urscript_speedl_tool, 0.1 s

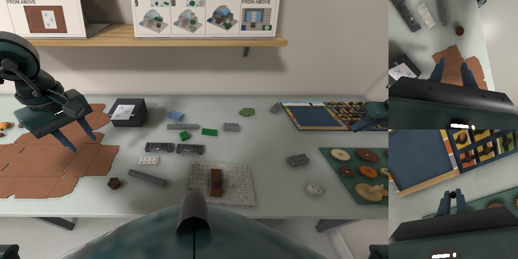R 609 393 393, 4 96 28, 99 0 -14, 14. L -291 299 249, 0 100 0, -62 0 -79, 38. Base. Head 0 46. Camera 454, 0 72 70, 100 0 0

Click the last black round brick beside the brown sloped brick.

speedl(in_tool([-0.064, -0.219, -0.101, 0.20, -0.15, -0.86]), a=5) # right
rq_move(254) # right
speedl(in_tool([0.000, 0.000, 0.000, 0.00, 0.00, 0.00]), a=5) # left
rq_move(166) # left
set_base([0.000, 0.000, 0.00])
set_head([0.00, 0.00])
